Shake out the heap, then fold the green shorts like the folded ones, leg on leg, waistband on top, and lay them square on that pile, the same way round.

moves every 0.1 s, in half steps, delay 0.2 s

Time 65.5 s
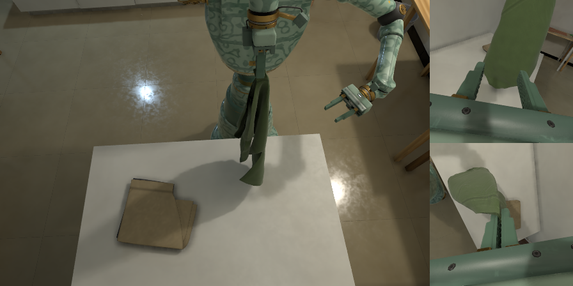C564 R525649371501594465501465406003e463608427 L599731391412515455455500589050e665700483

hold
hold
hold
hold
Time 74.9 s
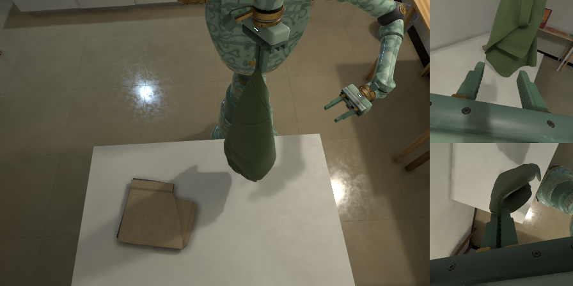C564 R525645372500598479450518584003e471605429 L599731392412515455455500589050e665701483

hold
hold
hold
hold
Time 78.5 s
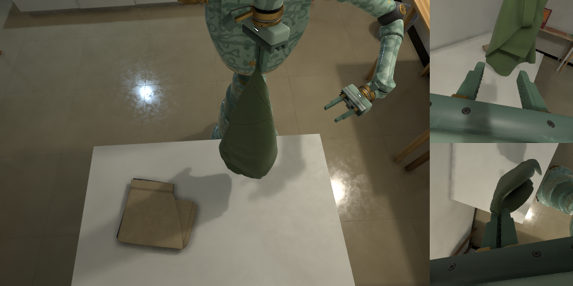C564 R525645372500598479450518584003e471605429 L599731392412515455455500589050e665701483

hold
hold
hold
hold
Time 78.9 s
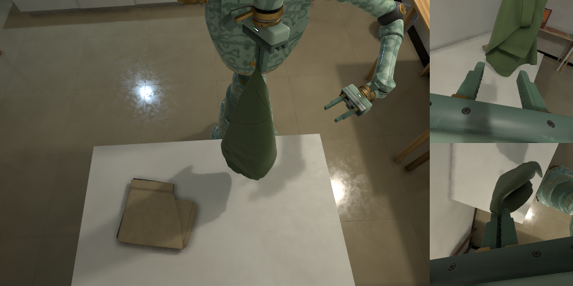C564 R525645372500598479450518584003e471605429 L599731392412515455455500589050e665701483

hold
hold
hold
hold
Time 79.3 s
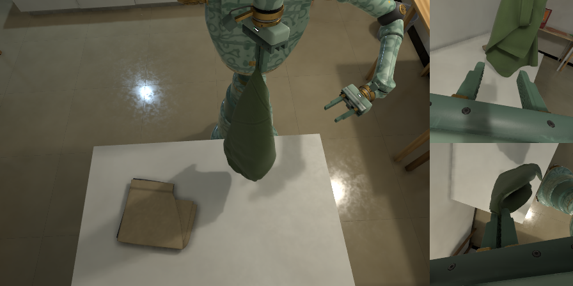C564 R525645372500598479450518584003e471605429 L599731392412515455455500589050e665701483

hold
hold
hold
hold
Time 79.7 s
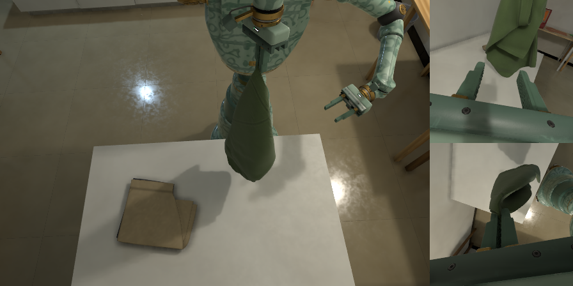C564 R525645372500598479450518584003e471605429 L599731392412515455455500589050e665701483

hold
hold
hold
hold
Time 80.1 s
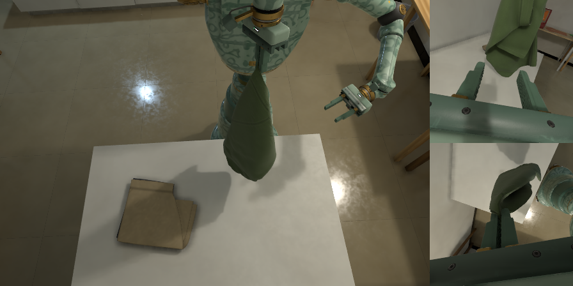C564 R525645372500598479450518584003e471605429 L599731392412515455455500589050e665701483

hold
hold
hold
hold
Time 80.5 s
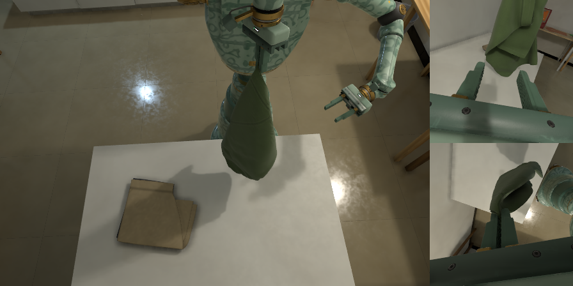C564 R525645372500598479450518584003e471605429 L599731392412515455455500589050e665701483

hold
hold
hold
hold
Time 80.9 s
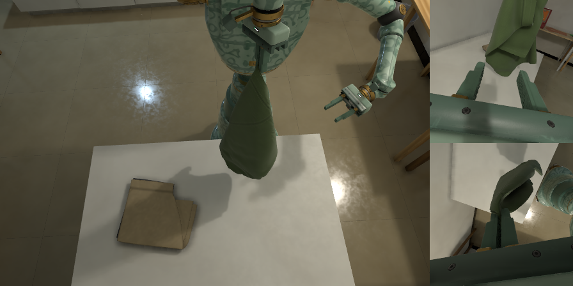C564 R525645372500598479450518584003e471605429 L599731392412515455455500589050e665701483

hold
hold
hold
hold
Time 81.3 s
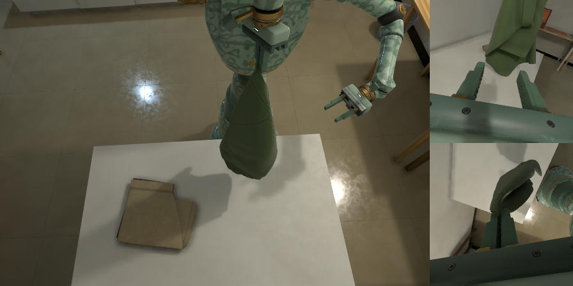C564 R525645372500598479450518584003e471605429 L599731392412515455455500589050e665701483

hold
hold
hold
hold
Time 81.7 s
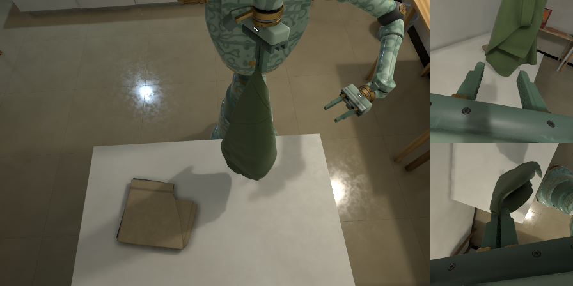C564 R525645372500598479450518584003e471605429 L599731392412515455455500589050e665701483

hold
hold
hold
hold
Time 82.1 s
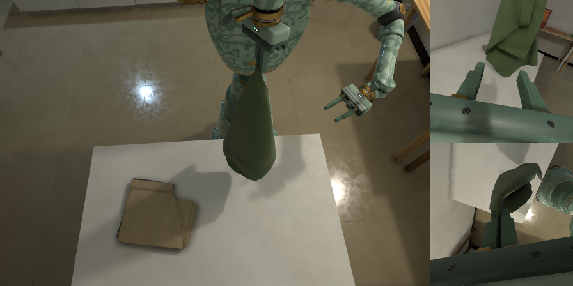C564 R525645372500598479450518584003e471605429 L599731392412515455455500589050e665701483

hold
hold
hold
hold
